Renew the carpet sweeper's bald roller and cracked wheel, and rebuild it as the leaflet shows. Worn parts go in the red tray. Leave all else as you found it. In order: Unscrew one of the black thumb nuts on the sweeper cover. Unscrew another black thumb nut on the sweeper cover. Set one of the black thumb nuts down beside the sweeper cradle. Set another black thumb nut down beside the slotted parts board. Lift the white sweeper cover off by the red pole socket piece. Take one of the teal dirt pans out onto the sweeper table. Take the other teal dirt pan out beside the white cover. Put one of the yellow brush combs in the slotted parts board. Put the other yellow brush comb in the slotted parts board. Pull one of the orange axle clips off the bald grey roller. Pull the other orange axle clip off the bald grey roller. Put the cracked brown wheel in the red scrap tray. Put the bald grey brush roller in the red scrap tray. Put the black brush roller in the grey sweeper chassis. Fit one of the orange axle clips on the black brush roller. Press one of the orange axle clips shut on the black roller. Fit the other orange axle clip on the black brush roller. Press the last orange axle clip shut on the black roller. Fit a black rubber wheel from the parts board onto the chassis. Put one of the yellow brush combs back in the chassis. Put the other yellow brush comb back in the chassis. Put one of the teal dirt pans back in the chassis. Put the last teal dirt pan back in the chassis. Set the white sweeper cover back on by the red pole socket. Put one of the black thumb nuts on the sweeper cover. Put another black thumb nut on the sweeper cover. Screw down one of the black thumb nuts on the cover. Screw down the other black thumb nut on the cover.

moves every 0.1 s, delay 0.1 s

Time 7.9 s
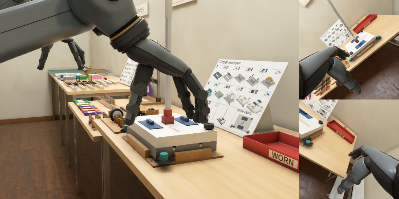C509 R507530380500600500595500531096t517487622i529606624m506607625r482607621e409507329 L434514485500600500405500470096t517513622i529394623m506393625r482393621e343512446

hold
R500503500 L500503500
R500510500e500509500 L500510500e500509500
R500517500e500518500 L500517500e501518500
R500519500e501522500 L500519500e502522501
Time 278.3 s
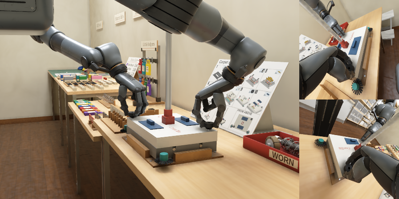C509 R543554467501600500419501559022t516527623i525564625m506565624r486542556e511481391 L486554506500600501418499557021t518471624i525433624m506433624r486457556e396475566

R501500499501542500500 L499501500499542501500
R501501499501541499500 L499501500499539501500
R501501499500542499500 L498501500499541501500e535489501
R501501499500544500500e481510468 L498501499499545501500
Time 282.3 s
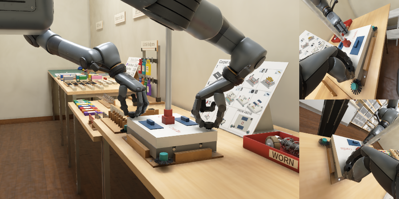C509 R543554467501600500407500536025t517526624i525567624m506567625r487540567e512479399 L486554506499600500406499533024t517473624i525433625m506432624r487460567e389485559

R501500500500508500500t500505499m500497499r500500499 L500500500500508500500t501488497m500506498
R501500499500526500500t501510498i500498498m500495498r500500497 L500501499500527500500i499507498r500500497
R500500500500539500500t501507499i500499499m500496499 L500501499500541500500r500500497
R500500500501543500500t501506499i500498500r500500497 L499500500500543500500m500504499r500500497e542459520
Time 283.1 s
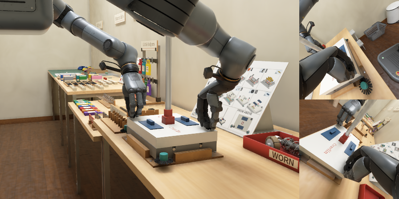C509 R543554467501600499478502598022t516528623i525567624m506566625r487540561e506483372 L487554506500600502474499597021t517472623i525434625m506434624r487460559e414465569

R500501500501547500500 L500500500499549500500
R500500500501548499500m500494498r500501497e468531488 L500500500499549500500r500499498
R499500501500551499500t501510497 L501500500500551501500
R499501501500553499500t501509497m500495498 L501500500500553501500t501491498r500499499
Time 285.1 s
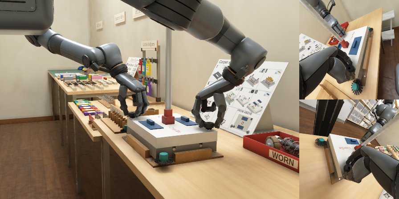C509 R543554467501600501408500538025t517525623i525567625m506567625r487540566e512479398 L486554506499600500406500535026t517474623i525432625m506432624r487460566e388486558

R500500499t500499500i500499500m500495500 Lt500497500i500500499m500504500
R500500499500499500500t500503499i500497499m500498499 L500500500500499500500t500501500i500503499m500501500
Rt501508498i500496498m500497498r500500498 L500500500500499500500t500496499i500505499m500502499
R501501499500505500500t501512497i499494498m500495497r500500497 L500501500500505500500t501492498i499507499m500503498r500500497
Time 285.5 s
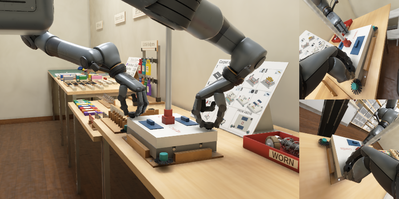C509 R543554467500600500407500536023t517526623i525565625m506566625r487540566e512479399 L486554506499600500406500533024t517474624i525433625m506433625r487460566e387487558

R500500499500523499500t501509498m500496498 L499501499500523500500
R500500500500539499500t501509498m500495498r500500497 L499501499500540500500t501491498m500504499r500500497
R500500500500545500500t501510498i499494499m500494498r500500497 L499501500500545501500t501491498i499507499m500504499r500500497
R500500499501544500500 L500501501500543501500t501490497i499507498r500500497
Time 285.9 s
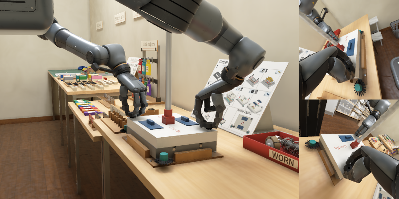C509 R543554467501600499433501575022t516527623i525565625m506566624r487540562e510482385 L486554506500600501431499573021t517473623i525435625m506434624r487460563e400472567

R500500499501544500500r500500497 L500501501499544501500r500500497e540480507
R500501499500546500500 L499501501499546501500m500504499r500500497
R500501500500548499500e477514468 L500500500499548500500
R500501500501548499500i499493498r500501498 L500500500499549500500
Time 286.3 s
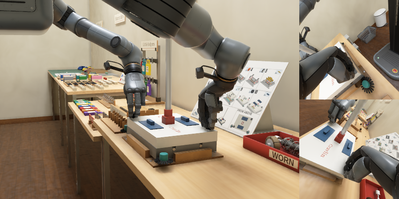C509 R543554467500600498495502600021t516528623i525565625m506566624r487540559e503486369 L487554506501600501492499600021t517472623i525435625m506434624r487460559e417468568

R500500500501548499500e469531487 L501500500499549501500t501490498r500499498
R500500500501550499500 L501500500500550501500
R500500500501553499500t502509498i500494498m500494498r500501499 L501500501500552500500t501490498i500506499
R500500500501540499500t501504499i500497499m500497499 L501500501500539500500t500496499i500502499m500502499r500500501
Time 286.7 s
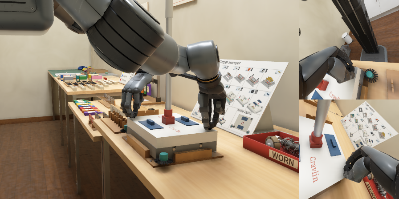C509 R543554467499600499556501583021t516528623i525565625m506566624r487541558e493496366 L487554506500600500554500584021t517473623i525435625m506434624r487459557e429472564

R500500499500518499500t500499500i500501500m500501500r500500501 L501500500501517500500t500501500i500499500m500499500r500501501
R500500499499489499500i500501500r500499501 L500500500501488500500
R500501499499463500500t500498500i500502500m500502500 L499500499501462500500t500502500i500499500m500498500e474494513
R500500499500451500500t500498500i500502500m500502500 L499500499500451500500t500502500i500498500m500498500
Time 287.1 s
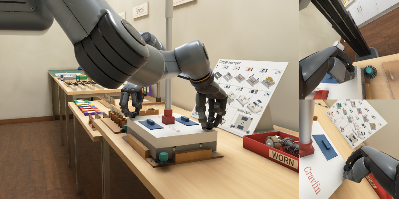C509 R543554467500600499556501583025t517526623i525567625m506567625r487541558e491498367 L487554506500600501553499585025t517474623i525433625m506432624r487460558e431472563

R501499499500451501500t500496500i500503500m500504500 L500500499500451500500t500504500i500496500m500496500
R501499499500452501500t500496500i501506500m500505500r500499504e532467510 L499500500500452500500t500505500i501494500m500496500r500500504
R501499500500452501500i501506499r500499506 L499500500500452499500r500501505
R499498501500452501500t500498500i500504499 L499500500501452499500t500502500m500498500r500500506
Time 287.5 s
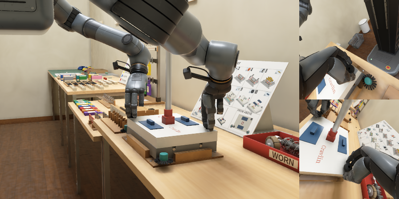C509 R543555466501600498488502599034t517522623i526573625m506572625r487540562e504484370 L487554507499600501484499599034t517479623i526428625m506428624r487460561e415468568

R499497501501452501500i500500499r500500504 L499500498500452500500r500500505e458510499
R499498501501453501500t500501500i500500501m500499500r500500503 L500499498499454499500t500499500i500502500m500501500r500499504e450527491
R499498502500453501500t500505501i500497501m500495500 L500499498500454499500t500495500i499506500m500505500
R500498502500453501500t500504500i500496500 L500498499501453499500e452545472
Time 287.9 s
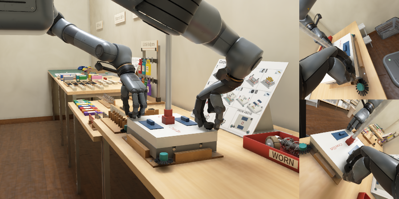C509 R543555466501600500433501574035t517522623i526574625m506573625r487540566e509482382 L486554506498600500431498572035t517479623i526428625m506428624r487460566e401473567

R500499501500461501500t500504500i499494500m500495500 L501498500500460498500i499506500m500505500
R499499500500478501500t500505500i499494500m500495500 L501499501500477498500t500497501i499506500m500505500
Rt500504500m500495500 L500499500i500501500m500499500
R500500500499498500500t500499500i499494500m500499500 L500500500501498500500t500496500m500498500
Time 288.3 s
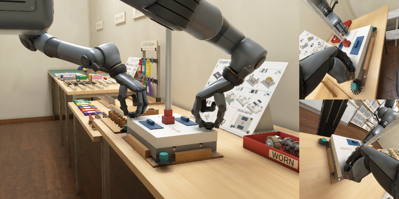C509 R543554467500600501407500537024t517527624i525568625m506567625r487540566e512479399 L486554506499600500406500534024t517474624i525433626m506433625r487460567e386489556

Rt500502499i500498499m500498499 Lt500499500i500504499m500501500
R500500500500498500500t501506498i500497499m500496498r500500499 L500500500500499500500t500495499i499507499m500505499r500500499
Rt501512497i500496498m500494498r500500497 L500500500500499499500t501491498i499509498m500507498r500500497
Rt501509498i500496499m500495498 Lt501488497i499510498m500506498
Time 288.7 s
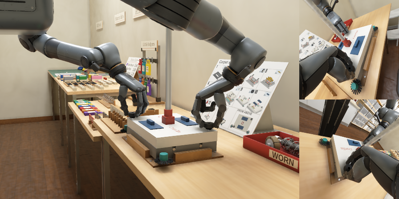C509 R543554467500600500406500535022t517527623i525567625m506566625r487540565e512479400 L486554506499600500405500532022t516473624i525434625m506435624r487460566e386489555

Rr500500497 Lr500500497
Rr500500497 Lr500500497
Rr500500497 Lt501492498i499507498m500503499r500500497
R500500500500509500500 L499500500500509500500r500500497
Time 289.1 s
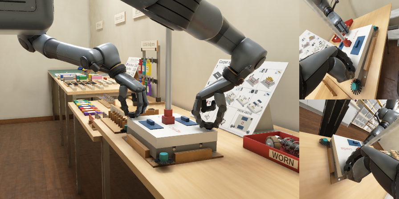C509 R543554467500600500406500535022t517528623i525567625m506566625r487540562e512479400 L486554506500600500405500532021t516472624i525434626m506435624r487459562e385489555

R500500500500528500500r500500497 L499500499500528501500r500500497
R500500500500542499500 L499501499500543501500t502491498i499508498
R500500500500545499500t500509498i500495499r500501497e490506451 L499501500500546500500t502490498m500504499r500499497
R500500499501545500500t501510498i500494499m500494499 L499501501500544500500t502488497i499508498
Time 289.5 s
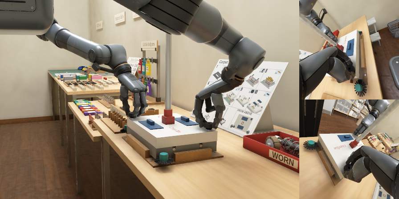C509 R543554467501600499436501577022t517528623i525567625m506566624r487540558e510482383 L487554506500600501434499576021t517473624i525434625m506435624r487459559e400474567

R500500499501546500500t501511497m500494498r500501499 L499500501499545501500
R500501500500547499500r500501499e480510464 L499500501499547501500r500499499
R500501500500547499500i499493498m500493497r500501499e475519472 L500500500499548501500i499509497
R500500500501548499500t501510498m500493498r500501499 L500500500499548501500
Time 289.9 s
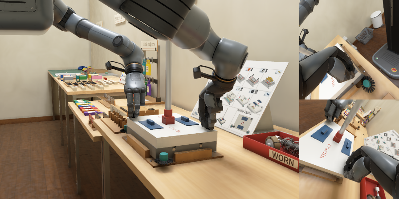C509 R543554467500600498492502600021t517529623i525567625m506566625r487542557e505484371 L487554506501600501488499599021t516472623i525434625m506435625r487458557e413469568

R500500500501549499500 L500500501500549500500
R500500500501551499500 L501500501500552500500
R500500500500550499500t501508498i500495499m500495498 L501500501500550500500t502492498i499507499
R500500500500533498500t500503499i500498499m500498499 L501499501500532500500t500497500i500502500m500501500
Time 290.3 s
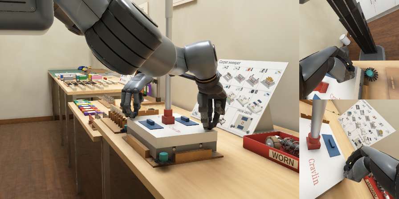C509 R543554467499600500567501574022t516528623i525567625m506566625r486542556e488501368 L487554506501600500566500575021t517472623i525434625m506435625r486458557e434474561

R500500500500510498500t500499500i500501500m500501500 L500500501501509500500t500501500i500499500m500499500
R500500500499481500500t500499500 L499500500501480500500t499501500m500498500
R500500499499458500500t500498500i500502500m500502500 L498500499501457500500t500502500i500498500m500498500
R500500499500450500500t500498500i500502500m500503500 L498500499500449501500t500502500i500497500m500497500
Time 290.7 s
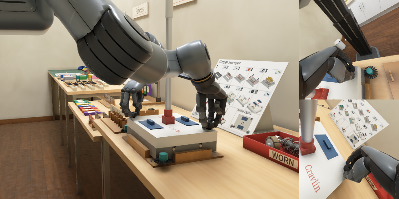C509 R543554467500600499551501586025t516526623i525568625m506568625r486542556e492497366 L487554506501600501549499587026t516475624i525432625m506433625r486458557e429474563

R500500499500450501500t500495500i501505500m500506500r500499502e534462502 L498500499500450500500t501505500i501494500m500494500r500501502e460490514
R501499500500451501500r500499505 L498500499500451500500r500501505
R501499500500452501500r500499505 L499500500500452500500t500503500r500502506
R500498501500453501500t500498500r500499505 L500500499500452499500t500501500r500501506e460498504
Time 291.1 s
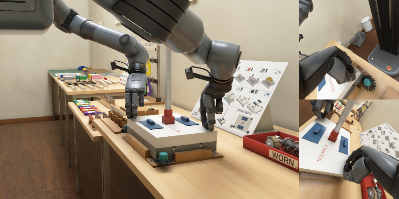C509 R543555467501600499482501598035t516522623i526573625m506573625r487541560e505484371 L486554507499600502479498598036t517479624i526427625m506428625r487459561e413470568

R499498501501453501500r500499505 L500499498500453499500r500501505e453517495
R499498501501453501500t500503500i500497500m500496500r500499505 L499498498499454499500t500495500i500505500m500503500r500500504e449529487
R499499501500453501500t501505500i500495500m500494500 L499499499500453499500t500494500i499507500m500505500
R499499501499453501500 L500499498500452498500t500494500i499507500m500505500
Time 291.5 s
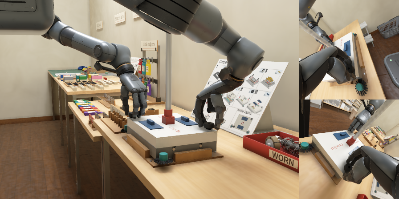C509 R544554467501600500429501571033t516522623i526572625m506572625r487540566e510482383 L486554506498600501427498569032t517478624i526429625m506429625r487460566e398477565

R499499501499465501500t500504500i500495500m500494500 L501498500500465498500t500495500i499507500m500505500
R500499501500483501500t500503500i500495500m500499499 L500498501500483499500t500496500i499507500m500501500
R500500500500495500500t500503500i500495500 Lt500496500i500503499
Rt500500499i500499500m500497499 L500500500500498499500t500499500i500505499m500503499
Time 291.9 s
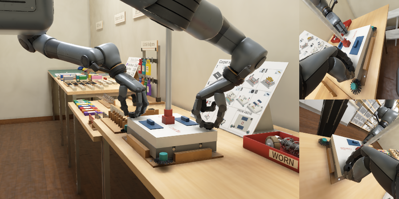C509 R543554467500600501407500536024t517527624i525567625m506568625r487540566e512479399 L486554506499600500406499534023t516472624i525435626m506431625r487460567e385490555

R500500500499499500500t500504499i500498499m500494499r500500499 L500500500500498499500t501495498i499507498m500505498r500500499
Rt500507499i500496499m500493499r500500497 Lt501490497i499509498m500507498r500500497
R500500500500513500500t500507499i500496499m500495499 L500500500500514500500t502487496i499509497m500507497
R500501500500533499500i500496499r500500497 L499500499500534500500m500507498r500500497
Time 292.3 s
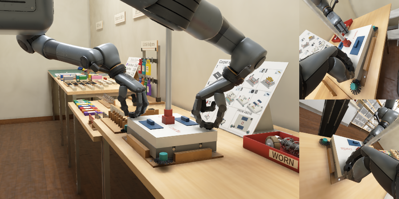C509 R543554467500600500409500542022t517527623i525566625m506566625r487540564e512480397 L486554506500600500408500540021t517472623i525436625m506433625r487460564e387488557

R500501499500544500500t501508498m500495498r500500497 L499500500500545500500r500500497e542455532
R500500499501547500500t501509498i500496499m500494498r500500497 L500500501500546501500t501489497r500500497
R501501499501547500500t501510498i500495499m500493498r500500497e487503454 L500500501500546501500m500505498r500500497
R501501499500547499500r500500497 L500500501499547500500
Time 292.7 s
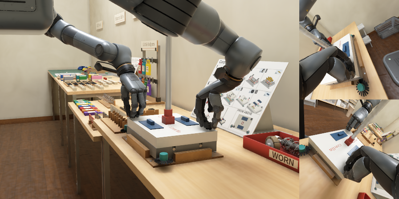C509 R543554467500600499456501590021t517528623i525566625m506566625r487540561e508483377 L486554506500600502452498588020t517472623i525436625m506434625r487460561e405472567

R500501500500548499500e478514466 L500499501498548500500r500499497
R500502500501548499500r500501498 L501499500499549501500
R500501500501548500500e469529484 L501499500499549501500
R500501500501550500500 L502499500499550501500t501488497r500499498
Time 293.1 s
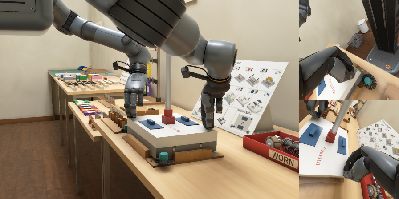C509 R543554467500600499525501597021t517528624i525565625m506566625r487541558e498490366 L486554507501600501522499597020t517472623i525436625m506434624r487459558e421474565

R500501500501553499500t501510497r500501499 L502499499500552500500
R500501500501545498500t501506499i500497499m500496499 L502499499500544500500t500493498i500504499m500503499r500499500
R500501499500525499500t500501500i500499500m500499500r500499500 L501499499500524500500t500499500i500501500m500501500r500501501
R500501499499498500500t500499500i500501500m500501500r500499501 L501499499500497500500t499501500i500499500m500499500
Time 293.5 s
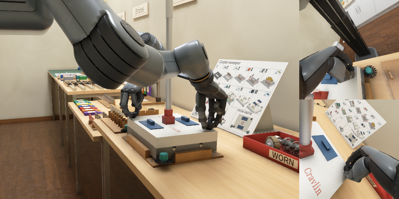C509 R543554468500600500575500566022t517527624i525566625m506566625r487542557e485504370 L487554507501600500573499568021t517473623i525436625m506434625r487458557e435476560

R500501499499470500500t500499500i500502500m500502500 L500499498501470500500t499501500i500499500m500498500
R500501499500453500500t500498500i500502500m500502500 L499499498501453500500t499502500i500498500m500497500
R501500499500450500500t500497500i500503500m500503500 L499500499500450500500t500502500i500498500m500497500
R501499499500452501500t500495500i501506500m500506500r500500503 L499500500499452500500t501506500i501492499m500495500r500500503
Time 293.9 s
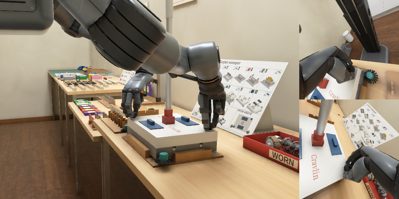C509 R543555467501600499527501596027t517525624i526569625m506569625r487541558e497491366 L487554506500600501524499597028t516476624i525433625m506430625r487459558e422475565

R501498499500452501500m500505499r500499505 L498501500500452500500t501506500r500501506e462488511
R500498500501452501500t500497500i500503500r500499506 L498501500501452500500t501504500i500495500
R499498502501453501500r500500505 L499500499500454500500t500501500i500499500r500500505e459504500
R500497502501453501500m500499500r500500504 L499499498499454499500t500499500r500500503
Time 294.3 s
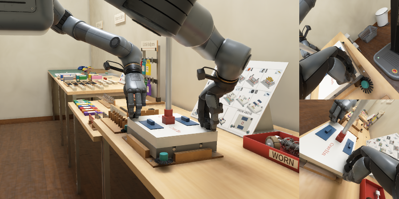C509 R543555466501600499467501594036t517521624i526574625m506574624r487540563e506483372 L486554507499600502463498593038t517481624i526426625m506427625r487460563e410472568

R499498501500453501500t500506500i499494500m500495500 L499500498500454499500t500494500i500505500m500505500r500500503e455527485
R499499501500453501500 L499500498500454499500
R500499501500457501500i499494500m500495500 L500499500501457499500t500495500i500505500m500505500
R500498501500473501500t500504500i499493500m500495500 L500499501501472499500t500496500i499505500
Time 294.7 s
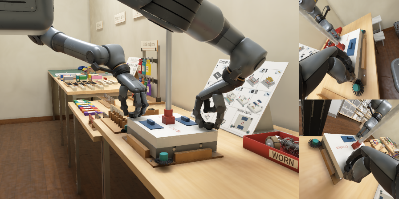C509 R543555467501600501415500552027t517526624i525569625m506569624r487540566e511480390 L486554506499600499413499549029t517476624i526431625m506430625r487460567e391483561

R500499501499489500500t500504500i500496500m500495500 L500500501501489499500t500496500i499505500m500501500
R500500500499497500500t500499500i500499499m500498500 L500501500501497499500t500496500i500501500
R500500500500498500500t500504499i500496499m500499499 Lt500496500
Rt501509497i499493498m500497498r500500498 L500500501500499500500t500497499i500504499m500503499
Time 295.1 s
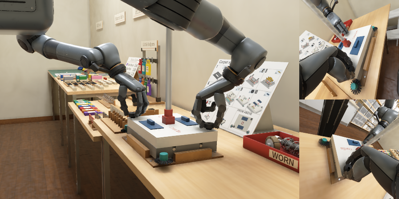C509 R543554467500600500407500536024t517526624i525567625m506567625r487540567e512479399 L486554506500600500406500533024t517473624i525432625m506431625r487460567e384490554

R500500500500503500500t501511497m500496498r500500497 L500500500500503500500t501494498i499507498m500505498r500500498
R500500500500521500500t501508498m500497499 L500501499500522500500t501491497i499509498m500506498r500500497
R500500500500539500500r500500497 L499501499500540501500t501489497m500506498
R500500500500546500500m500497499r500500497 L500501501500546501500m500504499r500500497
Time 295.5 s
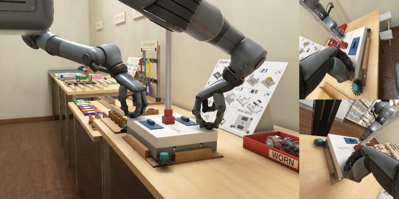C509 R543554467501600500416500554022t516528623i525566625m506566624r487540564e512480395 L486554506500600500415500552022t517472623i525434625m506433624r487460565e388486558

R500500499500547499500t501509498m500496499e488505452 L500501501500546501500r500500497e545466519
R500500499500547499500t502510497i499493498r500500497 L500501501499546500500
R500501499501548499500t502511497m500495498e482508461 L500500501499548500500r500500497
R500501500501548499500r500501497e475518468 L500500500499549501500
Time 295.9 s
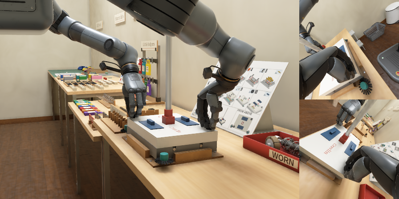C509 R543554467501600498471502596022t516528623i525566625m506567624r487540560e507483376 L486554506501600501467499594022t517472623i525434625m506433624r487460561e406472568

R500500500501548500500t501510498 L500500500499549501500
R500500500501549500500r500501498e468530488 L501500500499549501500r500499498
R500500500501550499500 L501500500500551500500
R499500500500552498500 L501500500500552500500
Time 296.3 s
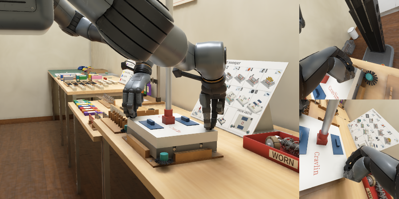C509 R543554468499600499550501587021t516528623i525566625m506566624r487541557e492496366 L487554507501600500547499588022t517472623i525434625m506433624r487459558e427475563

R500499499500537498500r500501499 L501500500500536501500r500499498
R500499499500516499500 L501500499500515501500
L500500499t500491498m500503499r500499499
Lt500492498i500506498
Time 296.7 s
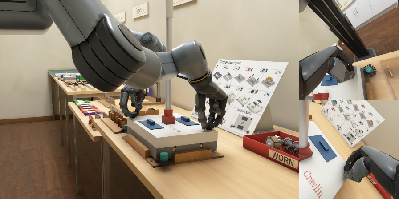C509 R543554468500600500575501566022t516528623i525566625m506567624r487542557e485504370 L487554507500600500573500568022t517472623i525434625m506433624r487458557e435476560

Lt500493498m500502499r500499500
hold
Li500506499
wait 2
R500500499t501506499i500495499m500497499 L500500498500501500500t500496499i500503499m500501500
R500500499500497500500t500501500i500499500m500499500 L500500498500498500500t500499500i500501500m500501500
R500500499500478500500t500499500i500501500m500501500 L499500498500478500500t500501500i500499500m500499500
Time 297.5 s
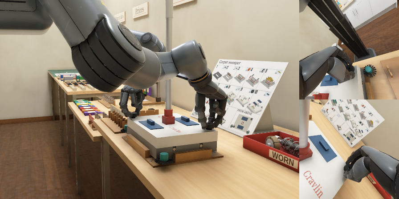C509 R543554468500600499575500566022t516528623i525566625m506567624r487542556e486503370 L487554506500600500573500568023t517473623i525434625m506433624r486457557e435476560

R500500499500458500500t500499500i500502500m500502500 L499500498501458500500t500501500i500498500m500498500
R500500499500450500500t500498500i500502500m500502500 L498500499501450500500t500501500i500497500m500497500
R500499499500451501500t500497500i500502500m500503500 L498500500500451500500t500501500i500497500m500496500
R501499499500453501500t500494500i501505500m500505500r500499503e531470513 L498500500500452500500t500503500i500496500m500496500e461488512
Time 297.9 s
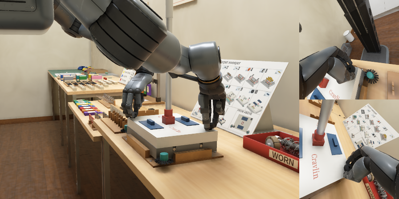C509 R543555467501600499525501597026t516526624i526569625m506569624r487542556e500488366 L487554506500600501522499598028t517476623i526431625m506431624r486457557e419475565

R501499500500453501500m500503500r500499505 L498501500500452500500t501503500
R500498501500452501500i500503499m500502500r500499508 L498501499500453500500m500499500e460497504
R500497501501453501500 L499500499500454499500t500501500i500498500r500502504e456511496
R499498501500453501500t500504500i500496500m500498500r500499505 L499499499500454499500t499497500i500504500m500502500r500503510
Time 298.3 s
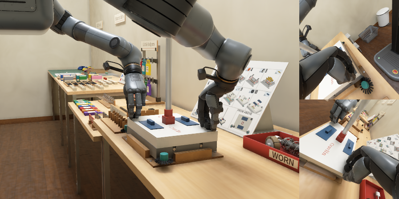C509 R543555467501600499457501590036t516521624i526573625m506573624r487541563e508482378 L486555506499600501454498589034t518478623i526428625m506428624r486457557e403474567

R499499501500453501500t500506500m500495500 L499499499500453499500t499495500i499506500m500504500e454534479
R500499501500453501500i500496500r500500502 L500499499500453499500m500504500
R500499501499466501500t500505500i499494500m500495500 L500499501501465499500t500496500i499506499m500504500
R499499501499484500500t500504500m500495500 L500499501501483499500t500497500i499506499m500505500
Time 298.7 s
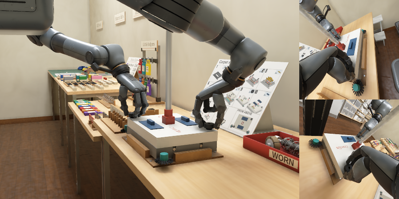C509 R543554467501600501410500544026t516526624i526569625m506568624r487540567e512480398 L486554505499600499409499541025t517474623i525433625m506431624r487460566e386489556

R500500500500495500500t500499500i500495500 Lt500497500i500501500m500501500
Rt500501500i500499500m500499500 L500501500501499500500t500499500m500499500
R500500500499499500500t501506499i500497499m500498499r500500499 L500501501500498500500t500497499i500502499m500502499
Rt501511497i500495498m500496498r500500497 L500500501500499500500t501493498i500505499m500505498r500500498
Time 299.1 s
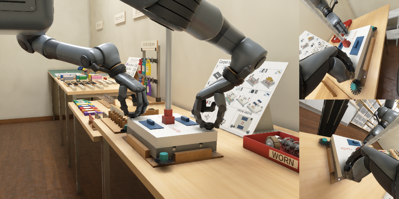C509 R543554467500600501407500536024t517526624i525566625m506567625r487540567e512479399 L486554505499600500406499533023t517473624i525434625m506431625r487460566e385490554

R500501500500513500500t501513497i500494498m500495498 L500501500500514500500t501489497i499506498m500507497r500500497
R500500499500533500500r500500497 L500501499500534500500m500507498
R500500499500544500500i500494499m500494498r500500497 L500501499500544500500r500500497
R500500500501546500500r500500497e489505451 L500501500500546500500m500505499r500500497e546460524
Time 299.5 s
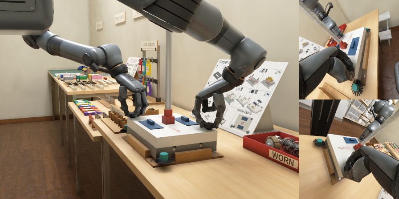C509 R543554467501600500417501556021t516528623i525565624m506566624r487540564e511481392 L486554506500600501416499554020t517472623i525436624m506433624r487460564e390484561

R500500500501546499500r500500497 L500500501499547501500m500504499
R501501499500547499500 L501500501499548501500r500500497
R501501500500548500500m500493498r500500497e477515467 L501500500499548500500
R500501500501548499500 L501500500499549500500
